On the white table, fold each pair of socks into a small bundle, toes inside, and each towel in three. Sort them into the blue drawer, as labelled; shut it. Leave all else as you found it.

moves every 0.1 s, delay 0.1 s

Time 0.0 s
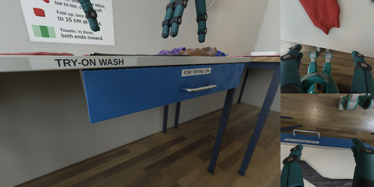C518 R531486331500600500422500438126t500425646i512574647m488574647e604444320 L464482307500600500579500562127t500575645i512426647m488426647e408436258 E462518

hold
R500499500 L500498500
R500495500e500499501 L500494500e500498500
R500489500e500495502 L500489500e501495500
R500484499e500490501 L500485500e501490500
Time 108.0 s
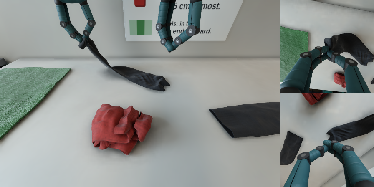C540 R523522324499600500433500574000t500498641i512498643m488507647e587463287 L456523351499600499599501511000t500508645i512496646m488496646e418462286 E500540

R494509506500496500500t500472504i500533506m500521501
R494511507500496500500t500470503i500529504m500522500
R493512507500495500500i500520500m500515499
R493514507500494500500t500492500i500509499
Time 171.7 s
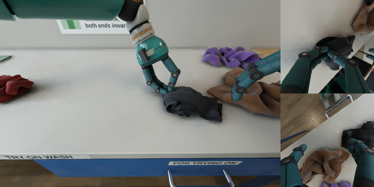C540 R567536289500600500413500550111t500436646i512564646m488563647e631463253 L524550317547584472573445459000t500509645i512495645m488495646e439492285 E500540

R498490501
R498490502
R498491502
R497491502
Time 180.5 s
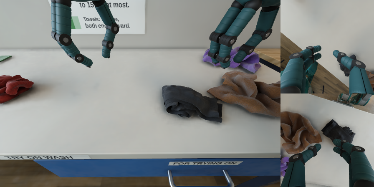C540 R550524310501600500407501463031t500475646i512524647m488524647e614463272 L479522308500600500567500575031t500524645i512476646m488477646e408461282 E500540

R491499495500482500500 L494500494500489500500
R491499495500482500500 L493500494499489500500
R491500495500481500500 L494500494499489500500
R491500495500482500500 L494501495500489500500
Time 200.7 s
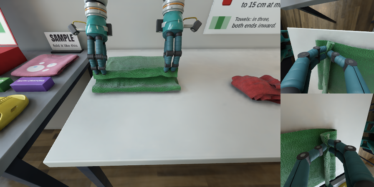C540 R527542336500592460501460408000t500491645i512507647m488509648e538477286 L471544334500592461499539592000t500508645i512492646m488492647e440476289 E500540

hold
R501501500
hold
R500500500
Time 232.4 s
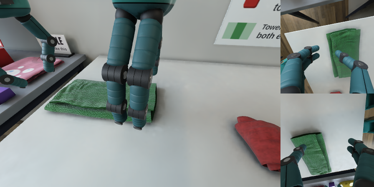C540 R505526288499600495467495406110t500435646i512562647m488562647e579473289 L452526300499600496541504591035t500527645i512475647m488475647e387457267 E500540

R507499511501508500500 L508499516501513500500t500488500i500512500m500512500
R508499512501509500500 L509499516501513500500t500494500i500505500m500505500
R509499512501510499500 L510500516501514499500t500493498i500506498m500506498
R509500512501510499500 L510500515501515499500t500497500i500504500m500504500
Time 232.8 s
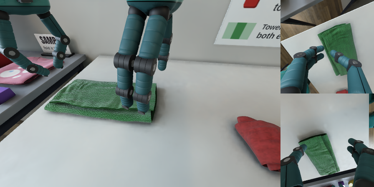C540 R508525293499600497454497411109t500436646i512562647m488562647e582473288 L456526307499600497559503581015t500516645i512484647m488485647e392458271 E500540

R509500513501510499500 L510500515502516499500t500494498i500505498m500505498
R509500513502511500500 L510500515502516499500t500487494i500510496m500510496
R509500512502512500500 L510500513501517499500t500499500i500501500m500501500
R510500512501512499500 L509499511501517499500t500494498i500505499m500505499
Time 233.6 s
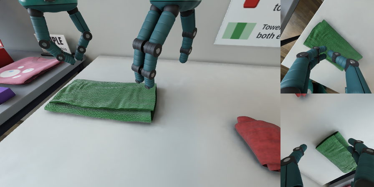C540 R517525304500600500423500436109t500436646i512562647m488562647e589472286 L464526318506600501589494545001t500509644i512491646m488491646e398461276 E500540

R509500511500518500500 L508500508502513494500
R509500510500518500500 L507500508502513494500
R509500509500517500500 L506500507501513494500
R509500510500517500500 L506500506501513495500
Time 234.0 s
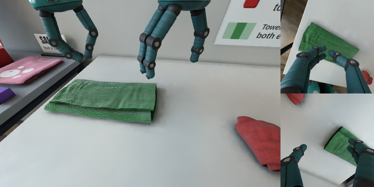C540 R521525308500600500409500459109t500436646i512562647m488562647e591472285 L468526321515599501595485526006t500512646i512489647m488489647e398463276 E500540

R508500509500516500500 L506500506501512495500
R507500508500515500500 L506500505501511495500
R507500507500514500500 L505500505501511495500
R507500507500514500500 L505500504501510495500
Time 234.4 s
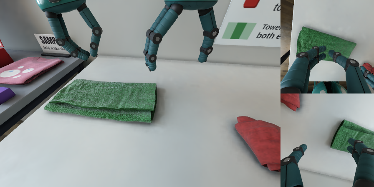C540 R524525312500600500402500482109t500436646i512562647m488562647e593473284 L471526323523597499597477509006t500512646i512489647m488489647e399465276 E500540

R506501506500513500500 L504501503501509496500
R506501505500512499500 L504501502501509496500
R505500505500511500500 L503500502501509496500
R504500504500511500500 L503499502501508497500
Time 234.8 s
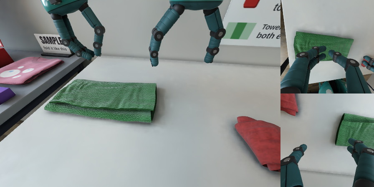C540 R527525315500600500400500502109t500436646i512562647m488562647e594473284 L473526325529596496595471494006t500512646i512489647m488489647e399467277 E500540

R504500503500510500500 L503500501500507497500
R504500504500509500500 L502500500500507497500
R504500504500509500500e503496499 L502500500501507497500
R504500503500509500500 L502500500501506497500
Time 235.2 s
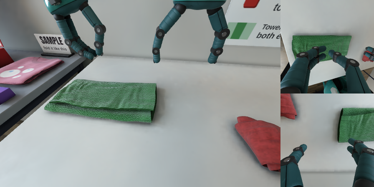C540 R529525316500600500401500515109t500436646i512562647m488562647e595472283 L474525325532595494593467485006t500512646i512489647m488489647e399468277 E500540

L502500500500504498500
hold
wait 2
B499499499
B497496498
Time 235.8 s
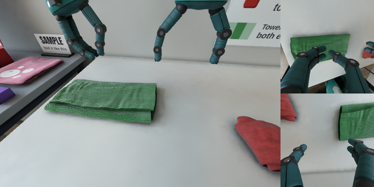C540 R529525316500600500402500519109t500436646i512562647m488562647e596472283 L474525325534594493592466481006t500512646i512489647m488489647e400469277 E500540

L500500500 B493491496
B490485493
B486480491
B483476489
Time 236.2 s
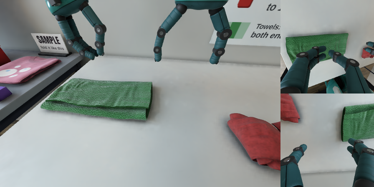C540 R529525316500600500402500519109t500436646i512562647m488562647e597472282 L474526325534594493592465481006t500512646i512489647m488489647e401469276 E500540

B481473487
B479470486
B477467485
B475465484
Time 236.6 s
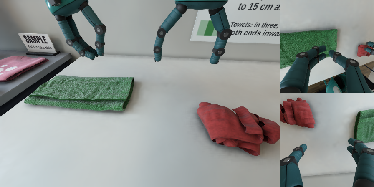C540 R529525316500600500402500519109t500436646i512562647m488562647e598472281 L474526325534594493592466481006t500512646i512489647m488489647e402469276 E500540

B474464483
B474464483
R500500500 B474464483
B475464483
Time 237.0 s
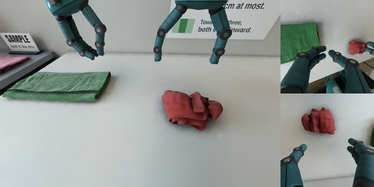C540 R529525316500600500402500519109t500436646i512562647m488562647e598472281 L474526325534594493592466481006t500512646i512489647m488489647e402469276 E500540

B476466484
B478468485
B480471486
B482475488
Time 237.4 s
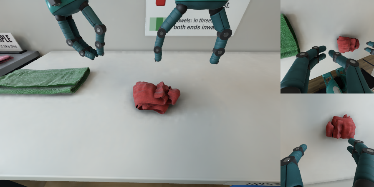C540 R529525316500600500402500519109t500436646i512562647m488562647e597472282 L474525325533594493592466481006t500512646i512489647m488489647e401469276 E500540

B485479490
B489484492
B492488495
B495493497
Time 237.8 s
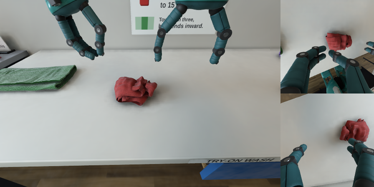C540 R529525316500600500402500519109t500436646i512562647m488562647e596472283 L474525325533594493592466481006t500512646i512489647m488489647e400469277 E500540

hold
hold
hold
hold
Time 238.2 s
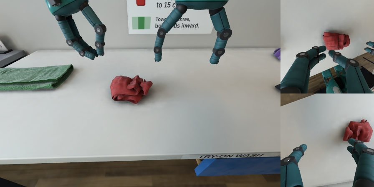C540 R529525316500600500402500519109t500436646i512562647m488562647e596472283 L474526325534594493592466481006t500512646i512489647m488489647e400469277 E500540

hold
hold
hold
R494500499 L503503500500500498500
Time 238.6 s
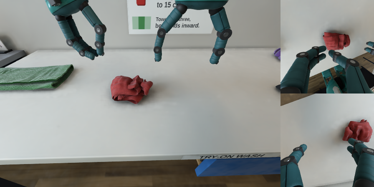C540 R529525316500600500402500519109t500436646i512562647m488562647e595472283 L474525325534594493592466481006t500512646i512489647m488489647e399469277 E500540

R489500498500500501500 L507506499499499496500
R486501498500499502500 L508509499499499494500
R485502499501499502500 L509510499499499494500
R484503499501499502500 L509512499499499493500
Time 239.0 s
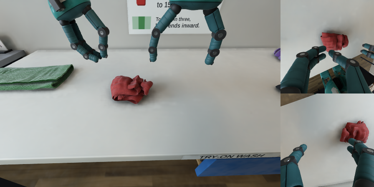C540 R524526316498600500402498518109t500436646i512562647m488562647e592473285 L478529324541591492589459483006t500512646i512489647m488489647e399473276 E500540

R483503498501499502500 L510513499498499492500
R483505498500499503500 L509515499498500491500
R483506499500499503500 L508517499499499491500
R484508499501499503500 L506519499499499491500
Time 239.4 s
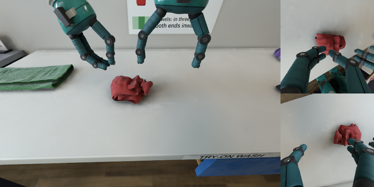C540 R517528315495600500402495517109t500436646i512562647m488562647e588475286 L481534324551586491584449485006t500512646i512489647m488489647e399480275 E500540

R486509499 L504518500498499491500
R488510499500500502500 L502518500498499493500
R490511501 L500517500500499496500
R491514501 L500515499
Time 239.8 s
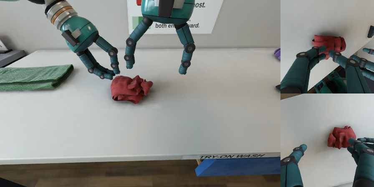C540 R511532315492600501402492517109t500436646i512562647m488562647e584478286 L483542324560579490578439487006t500512646i512489647m488489647e399487273 E500540

R493515501 L500514499500500500500
R495515501 L500513500
R496514501 L500511500
R498509501 L500507500
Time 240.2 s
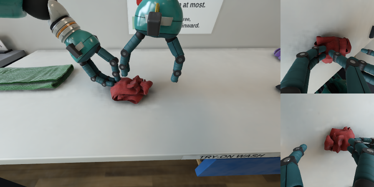C540 R509538315492600501402492516109t500436646i512562647m488562647e582482286 L483548324561579490578439487006t500512646i512489647m488489647e400490272 E500540

hold
hold
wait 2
L500501500
L500503500
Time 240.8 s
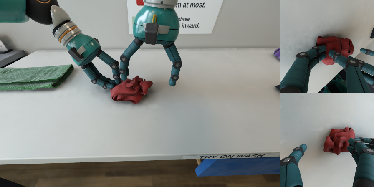C540 R508540315492600501402491516109t500436646i512562647m488562647e582482286 L483549324560579490578439487006t500512646i512489647m488489647e400490272 E500540

L500505500
L500505500i500499500m500499500
L500506500500500499500
L500506500
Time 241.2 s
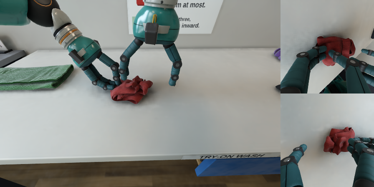C540 R508539315492600501402491516109t500436646i512562647m488562647e582482286 L483550324561579490578438487004t500512646i512491645m488491646e400491272 E500540

L500499500500500500500i500496501m500497501
Li500495502
Li500494503m500496502
Lm500496501
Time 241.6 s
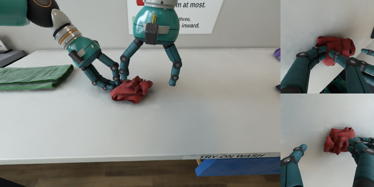C540 R508540315492600501402491516109t500436646i512562647m488562647e582482286 L483550324561579490578438487005t500512646i512490646m488490646e400491272 E500540

Li500495502
Li500495502
R500501500
R500504500 Lm500497502
R500507500 Li500495502
R500508500
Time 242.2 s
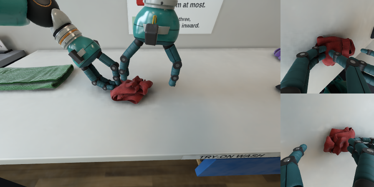C540 R508541315492600501402491516109t500436646i512562647m488562647e582483286 L483550324561579490578438487006t500512646i512490646m488489646e400491272 E500540

R501509500 Li500494502
R501509500 Lm500497501
R501509500
R501510500
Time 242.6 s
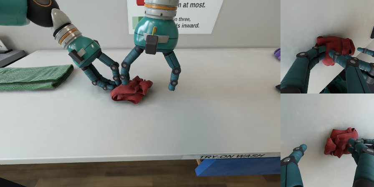C540 R509544315491600501402491516109t500436646i512562647m488562647e582485286 L483550324561579490578438487006t500512646i512489646m488489647e400491272 E500540

R502511500
R504507500
R506503500
R510500499
